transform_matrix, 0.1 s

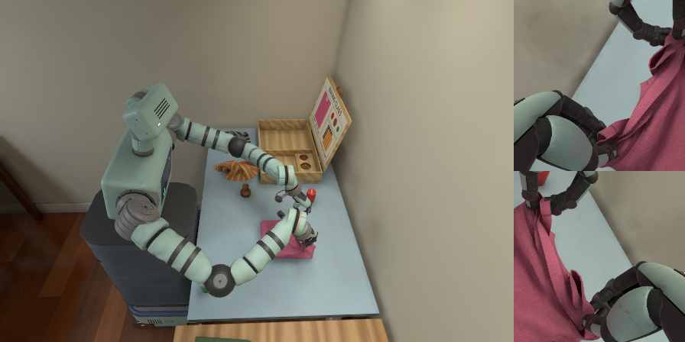R 628 -181 89, -15 -5 -99, 92 36 -16, 1, tips 14 35 103, 17 48 105, 4 48 105. L 630 -40 89, -10 3 -99, -95 29 10, 1, tips 14 -34 103, 17 -48 104, 4 -47 104. Base. Camera 421 -772 1042, 3 72 -70, 100 -2 2
right matrix: -0.361 0.920 -0.150 0.628 0.933 0.357 -0.052 -0.181 0.006 -0.159 -0.987 0.089; gripper: 0.001; thumb: 0.014 0.035 0.103; index: 0.017 0.048 0.105; middle: 0.004 0.048 0.105
left matrix: -0.290 -0.952 -0.097 0.630 -0.957 0.289 0.029 -0.040 0.001 0.101 -0.995 0.089; gripper: 0.001; thumb: 0.014 -0.034 0.103; index: 0.017 -0.048 0.104; middle: 0.004 -0.047 0.104
base: 0.000 0.000 0.000

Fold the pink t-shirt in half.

right matrix: -0.357 0.918 -0.175 0.640 0.934 0.350 -0.069 -0.181 -0.002 -0.188 -0.982 0.072; gripper: 0.000; thumb: 0.014 0.047 0.098; index: 0.017 0.038 0.101; middle: 0.004 0.044 0.103
left matrix: -0.290 -0.951 -0.109 0.643 -0.957 0.289 0.031 -0.040 0.002 0.114 -0.993 0.072; gripper: 0.000; thumb: 0.014 -0.046 0.098; index: 0.017 -0.040 0.101; middle: 0.004 -0.045 0.103
